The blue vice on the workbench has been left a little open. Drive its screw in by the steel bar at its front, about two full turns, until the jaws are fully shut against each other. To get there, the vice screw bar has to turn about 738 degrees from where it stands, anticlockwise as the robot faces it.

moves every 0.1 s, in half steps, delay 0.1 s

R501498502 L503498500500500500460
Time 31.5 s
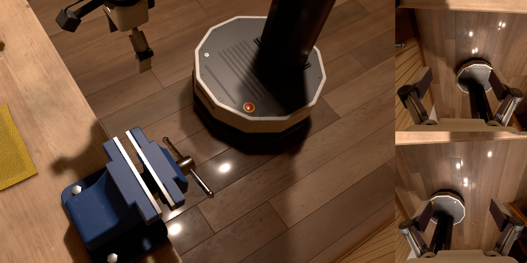C561 R412633470500600500446500584096e468535507 L480633366500600500445500584096e536535402

L512498493500500503460
R504498502 L529500478498498507460
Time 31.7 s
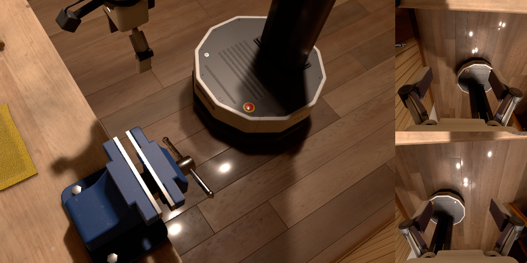C561 R412633470500600500446500584096e468535507 L480633366500600500445500584090e536535402

L550502460498496513460
L570506446497496518460
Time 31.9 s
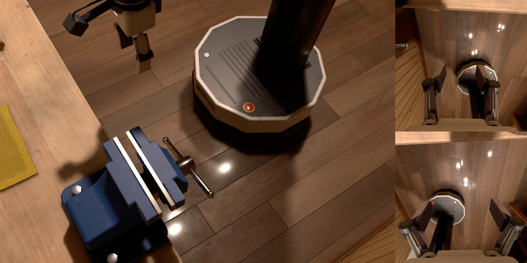C561 R412633470500600500446500584096e468535507 L482633364498600500445499584055e538534401

L584510442495496525460
R503498500 L590514445493498532500
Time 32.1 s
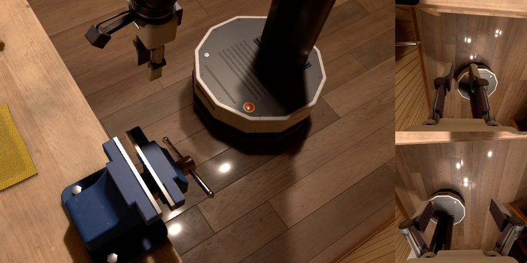C561 R412633470500600500446500584096e468535507 L491634357489599498444495583017e544530395

L583514453490498535500
L573512465488498536500
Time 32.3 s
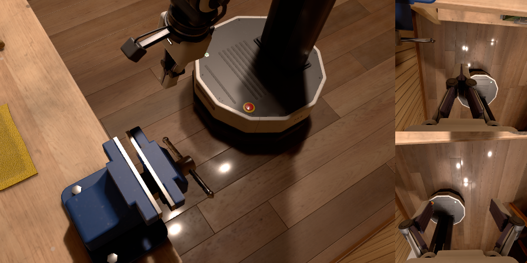C561 R412633470500600500446500584096e468535507 L498636352480598496444492582000e555527388

L553510476487500532500
L540506482485500529500
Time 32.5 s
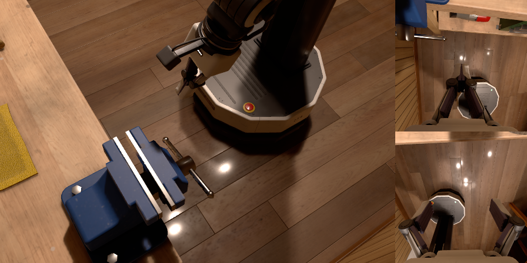C561 R412633470500600500446500584096e468535507 L506637348467594493445487582000e566525381

L528502484485498523500
L521500488487496516500
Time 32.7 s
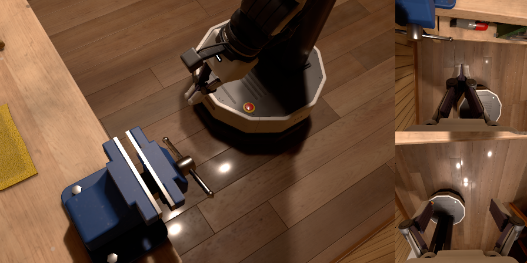C561 R412633470500600500446500584096e468535507 L511638345455588487447485583000e575526376

L515498493490498513500
L510494494492500512500
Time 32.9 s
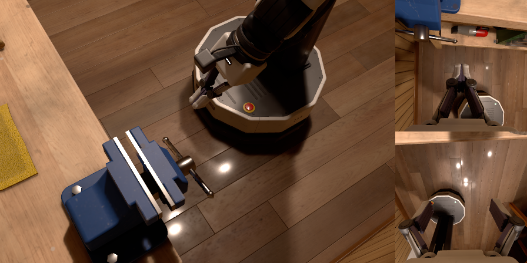C561 R412633470500600500446500584096e468535506 L512639344452586484446486583000e580527373

L512494495492498512500
L513494494492498512500
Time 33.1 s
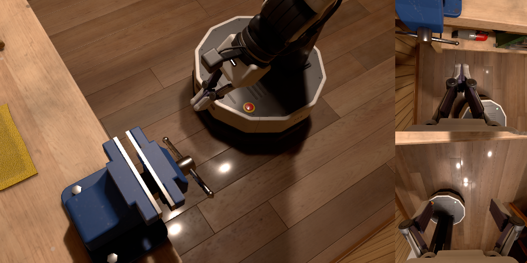C561 R412633470500600500446500584096e468535506 L513639343447582480447486584000e582528371

L518494487487496516500
L521490475480494522500
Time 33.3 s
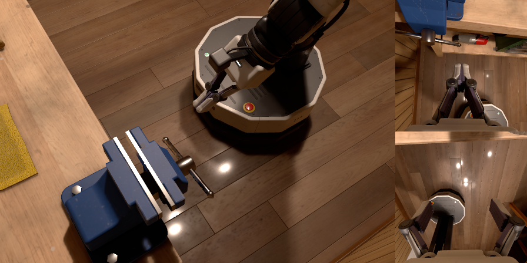C561 R412633470500600500446500584096e468535506 L514639342444580478447486583000e585529370

L526488465474492525500
L529486460471490525500
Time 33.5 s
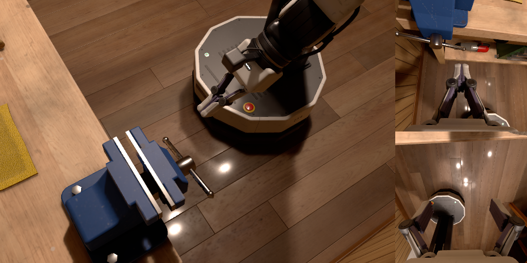C561 R412633470500600500446500584096e468535506 L516638338437572469446488583000e590531368

L529488460471488522500
L527488461473488518500
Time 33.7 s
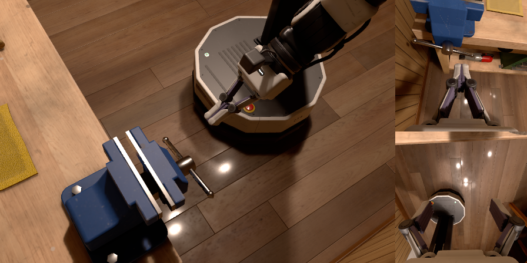C561 R412633470500600500446500584096e468535506 L519637333433563460443492582000e596535365

L524490467478490514500
L521490475484492509500
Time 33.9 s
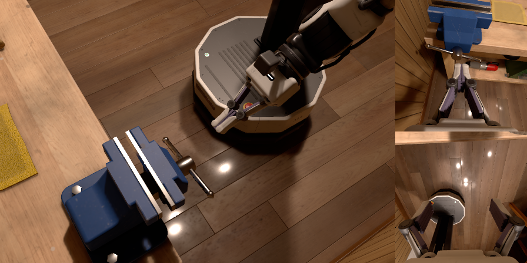C561 R412633470500600500446500584096e468535506 L522636329431555452441496580000e600538363

L512494487491494505500
hold
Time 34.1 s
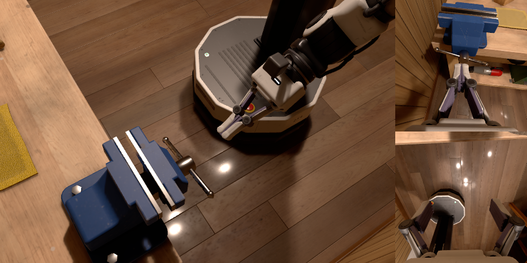C561 R412633470500600500446500584096e468536506 L524635327431550448439498579000e603541362

hold
L500496503
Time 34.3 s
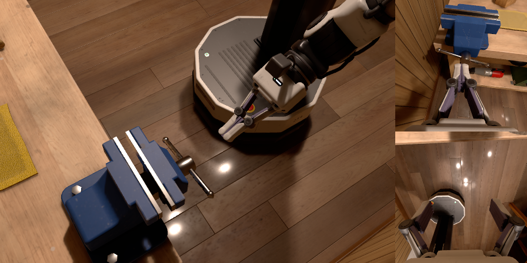C561 R412633470500600500446500584096e468536507 L524635326431550447438498579000e603541361

hold
hold
L501494504
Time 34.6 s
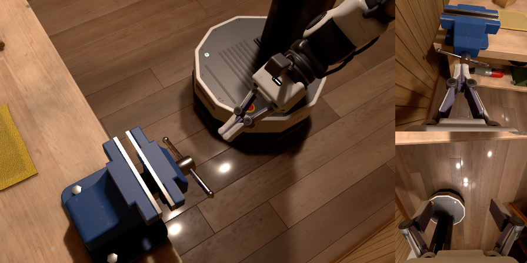C561 R412633470500600500446500584096e468536506 L524635326431550447438498578000e603541361

hold
hold
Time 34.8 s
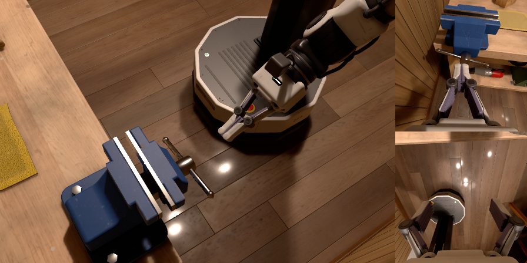C561 R412633470500600500446500584096e468535506 L524635326431550447438498578000e603541361

hold
L491496492492500506500
L479496481488502513500
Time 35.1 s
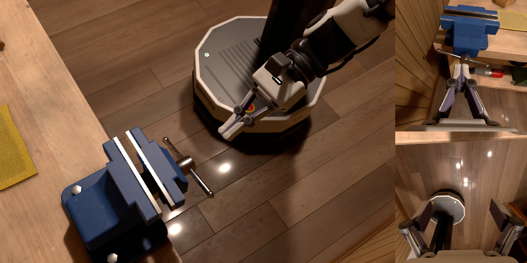C561 R412633470500600500446500584096e468535506 L524635327431550447438498578000e603541362

L467498470484502516500
L462498461486500517500
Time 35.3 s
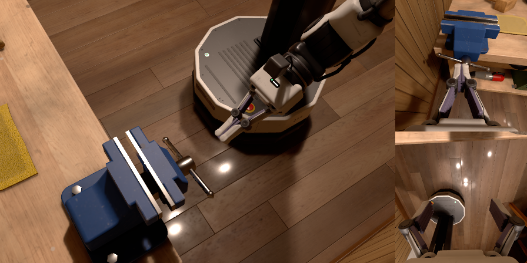C561 R412633470500600500446500584096e468535506 L522635324429544445438499579000e599542361

L462500451484498519500
L472506448484498519500
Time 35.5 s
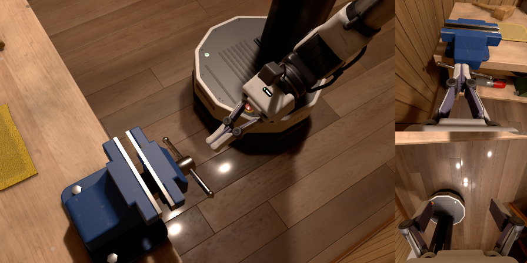C561 R412633470500600500446500584096e468536506 L517635320427537443439500579000e592544361

L486514452486500517500
L499522459488500513500
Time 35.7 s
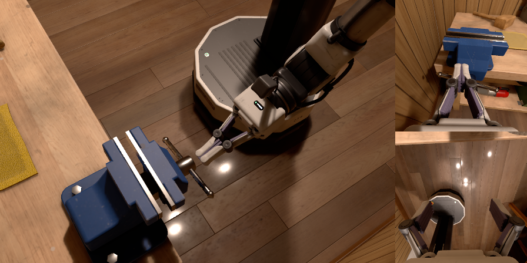C561 R412633470500600500446500584096e468535506 L514635315425531441438500579000e586548361

L510524468491498508500
L513526478
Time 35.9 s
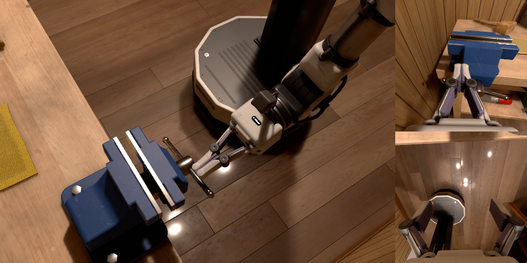C561 R412633470500600500446500584096e468535506 L513638309423522440439500579000e583554361

L513536484
L511548488
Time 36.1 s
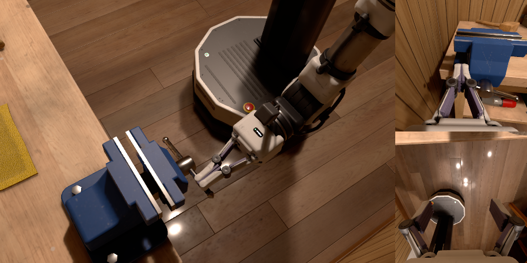C561 R412633470500600500446500584096e468535506 L515641306423520439438501579000e581558360

L508568494
L500582506
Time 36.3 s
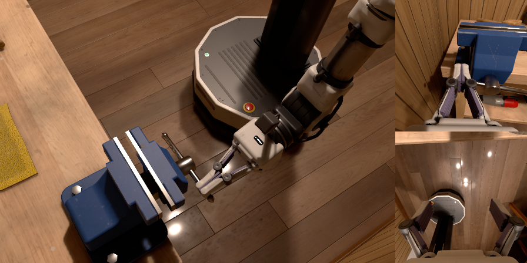C561 R412633470500600500446500584096e468535507 L515646305423520439438501579000e579562360

L486588527
L472584550503500497500
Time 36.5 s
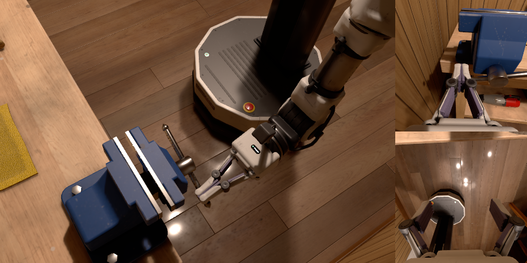C561 R412633470500600500446500584096e468535506 L515653305423519439438501579000e575569361

L457560570
L447530586
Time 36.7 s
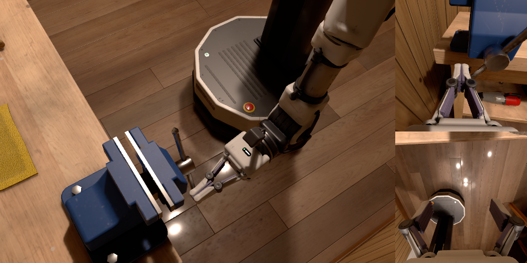C561 R412633469500600500446500584096e468536506 L512662309423519439438500578000e568576363

L444490592500502497500
L446460588
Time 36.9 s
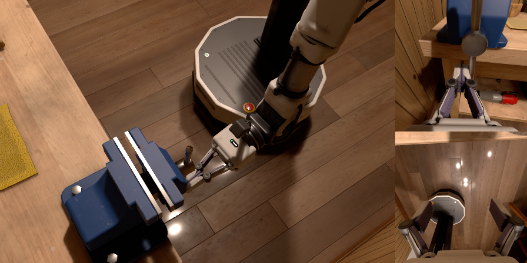C561 R412633469500600500446500584096e468535506 L508666317423519439437500578000e561578367

R501498504 L455426567
L469406544500502500500
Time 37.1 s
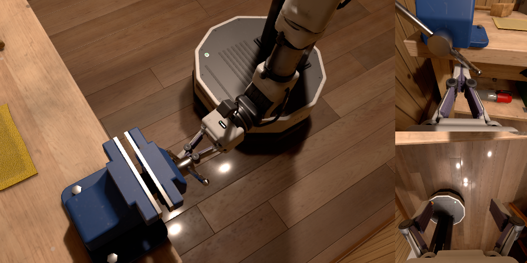C561 R412633470500600500446500584096e468535507 L502663325423520439438500578000e556574370

L490394513
R503498503 L508394485
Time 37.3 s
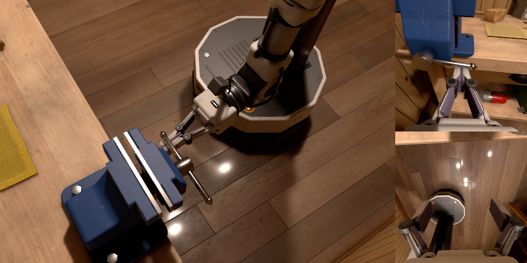C561 R412633470500600500446500584096e468535507 L499656329423521439438500579000e554565372

L526404457
L541426437
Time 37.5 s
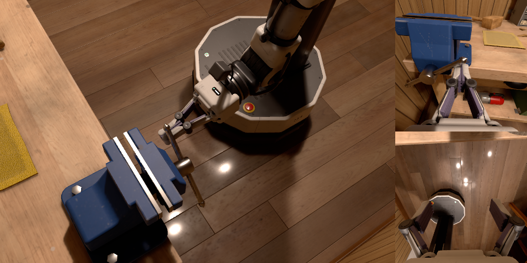C561 R412633470500600500446500584096e468535507 L499647330423521440438500579000e559556370

L552458419
L557492413
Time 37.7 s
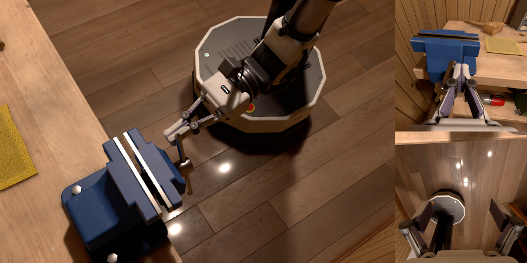C561 R412633470500600500446500584096e468535507 L501638325423521440439500579000e569550367

L554524415497496503500
L549558427497496500500
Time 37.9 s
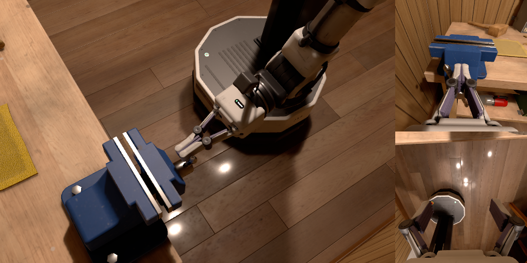C561 R412633470500600500446500584096e468535507 L507635315422521441440500580000e577552363

L535584452
R500500503 L516596479
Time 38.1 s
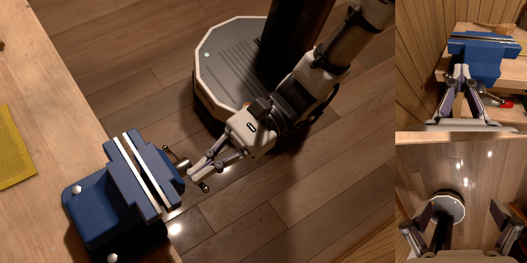C561 R412633470500600500446500584096e468535506 L512641307422520440439500579000e579558361

L495600512
R500500503 L480594538
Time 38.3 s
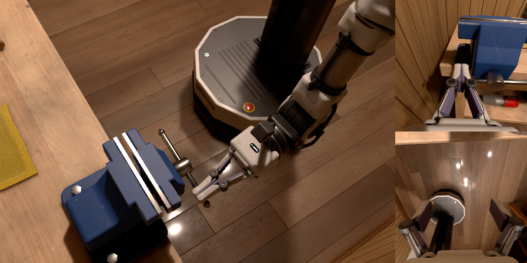C561 R412633470500600500446500584096e468535506 L514648304422520440439500579000e576567361

L463576565
R501498502 L452546580
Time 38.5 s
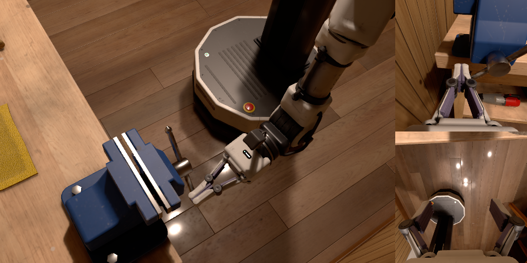C561 R412633470500600500446500584096e468536506 L513657306422519440439500579000e569575363

L444508589
L444476589
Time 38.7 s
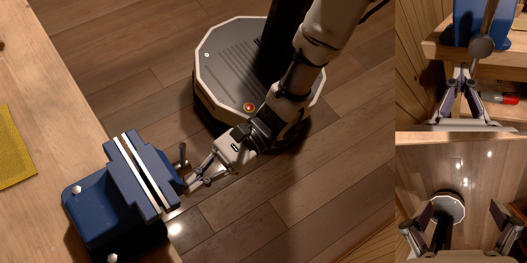C561 R412633469500600500446500584096e468536506 L509665312423519439438500579000e562579367

R501500507 L448440578502504499500
R501500507 L459416560
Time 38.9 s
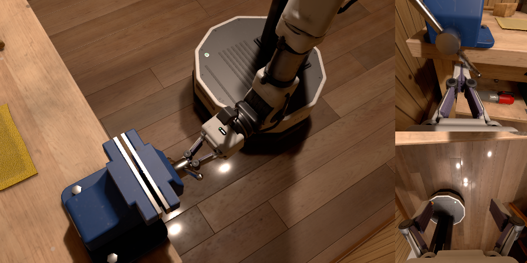C561 R412633469500600500446500584096e468535506 L502664322424520439437500578000e556576370

R503498503 L479396528
L500394497
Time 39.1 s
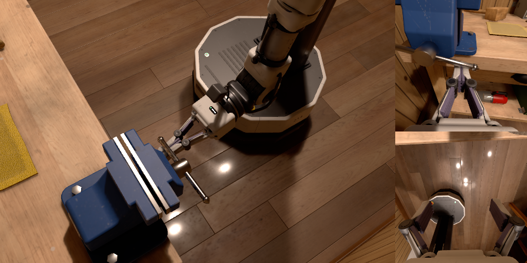C561 R412633470500600500446500584096e468535507 L498656329423521440438500579000e553568372

L518396469
L536412446
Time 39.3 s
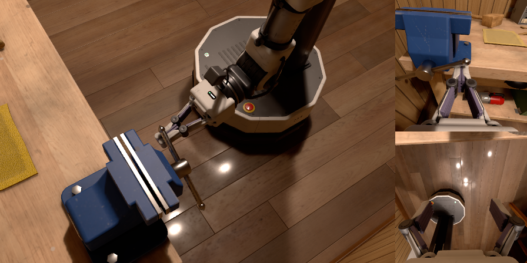C561 R412633470500600500446500584096e468535506 L497647329423521440438500579000e557558371

R502498506 L547444426
L554474415497498503500
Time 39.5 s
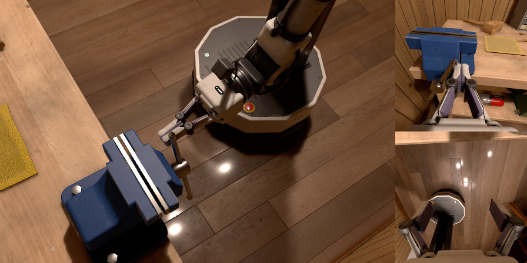C561 R412633470500600500446500584096e468535506 L500638324423522440439500579000e566551368

L551502421
L546524430
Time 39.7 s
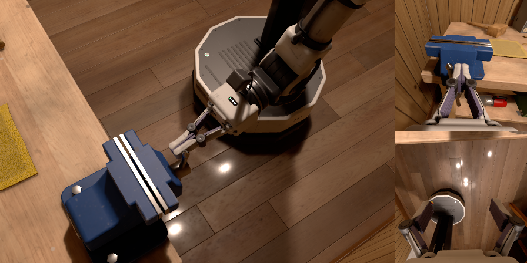C561 R412633470500600500446500584096e468535507 L504636318422522441439500580000e574551364

R502498499 L538538449499498498500
R501498502 L527540467
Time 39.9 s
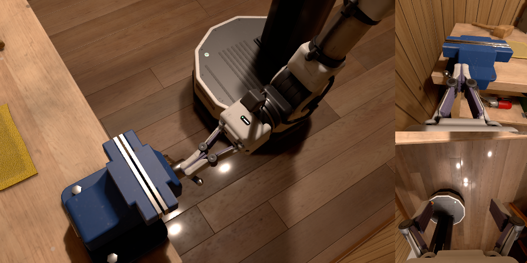C561 R412633470500600500446500584096e468535507 L509637309422520440439500579000e578555362

L516534481499498498500
L509526492
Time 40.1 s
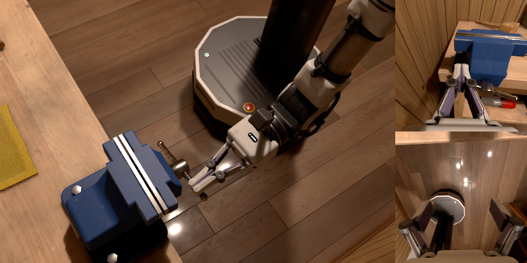C561 R412633470500600500446500584096e468535506 L512641305423520440439500579000e579559361

L506518495
R501498502 L504514499
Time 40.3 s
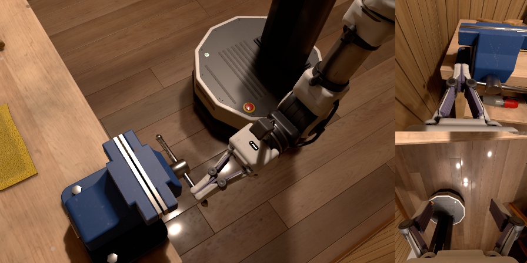C561 R412633470500600500446500584096e468535507 L513645303423520440439501579000e578562360

L504506499500498500500
hold
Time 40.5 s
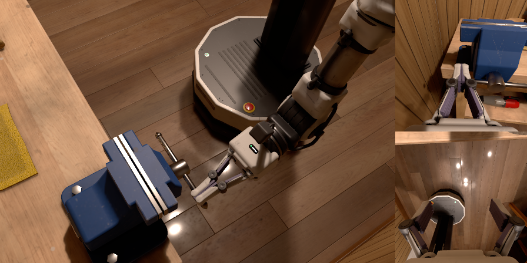C561 R412633470500600500446500584096e468535506 L513646303423520440439501579000e577564360

R501500502
hold
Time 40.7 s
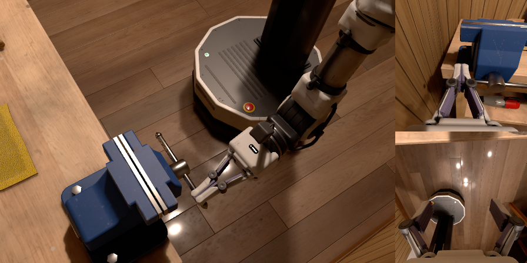C561 R412633470500600500446500584096e468535506 L513646303423520439438501579000e577564361

L503502503
L505492506
L510480515502500499540
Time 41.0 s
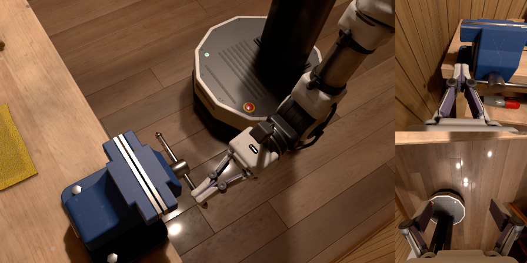C561 R412633470500600500446500584096e468536506 L513646303423520439438501579000e577564361

L526470528500500500540
L545466541500500500540
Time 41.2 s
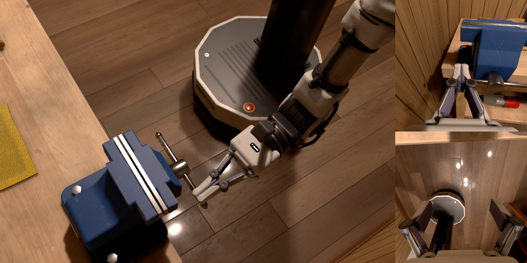C561 R412633469500600500446500584096e468536506 L514645303423520439438501578000e579562360

L563466549500500500540
L573468556500500500540
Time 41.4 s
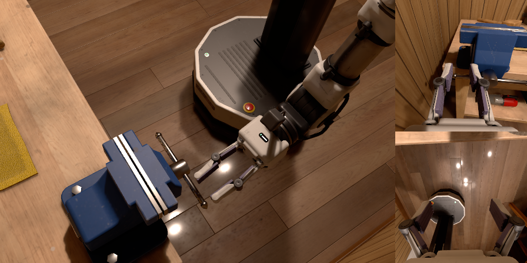C561 R412633469500600500446500584096e468535506 L519642307423521439438501578041e585558359

L571470556498500501540
L561474548498502501521
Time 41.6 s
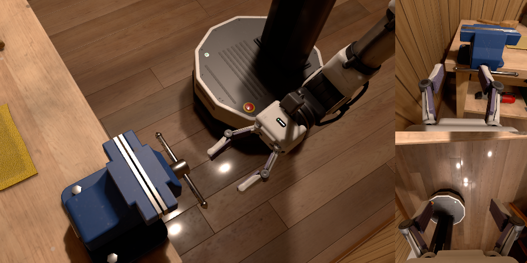C561 R412633470500600500446500584096e468535507 L526639313424521439437501578075e596555358

L542480535
L528488524
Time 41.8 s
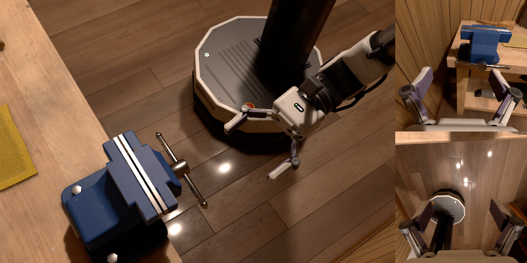C561 R412633470500600500446500584096e468536507 L532636318424521439438501578096e609555357

L514494514
hold
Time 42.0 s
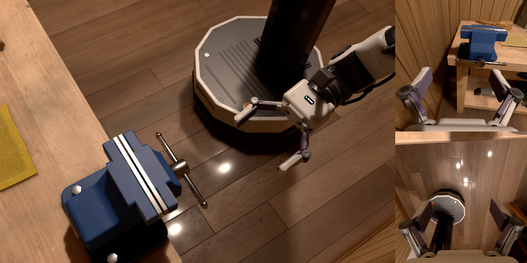C561 R412633470500600500446500584096e468536507 L535635320423520439438501578096e616556357

hold
hold
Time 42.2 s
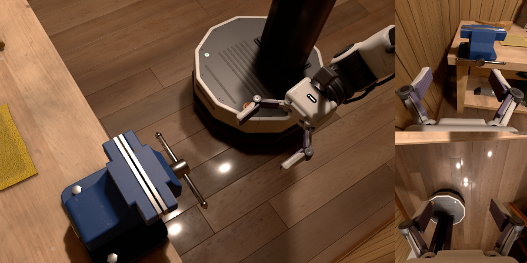C561 R412633470500600500446500584096e468536506 L536635321423520439438501579096e617556357

L503496503
hold
